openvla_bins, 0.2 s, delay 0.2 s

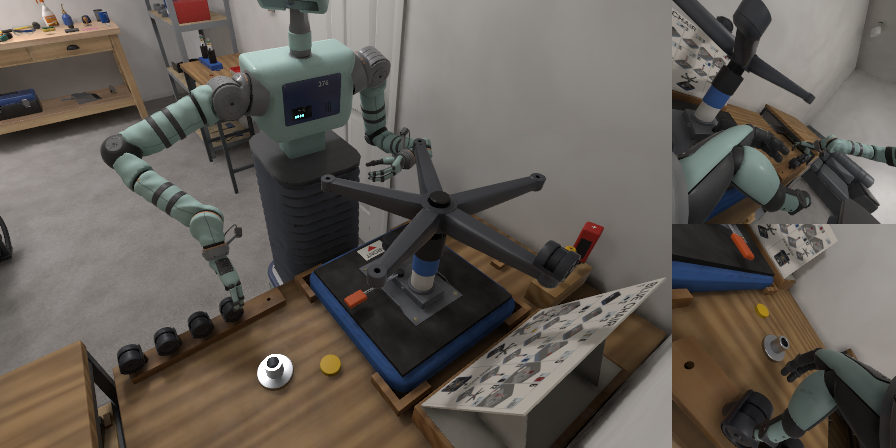R -267 189 920, -8 82 57, 57 51 -65, 65, tips 12 0 104, 18 78 105, 4 78 105. L 108 -168 1097, -99 13 3, -6 -64 77, 50, tips 12 -8 105, 18 -71 105, 3 -70 105. Base. Camera 839, -3 -77 -64

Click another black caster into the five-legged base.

127 127 130 128 129 129 205 128 128 128 128 128 128 128 128 128 128 128 128 128 128 128 159 128 128 128 128 128 128 128 128 128 128 128 128
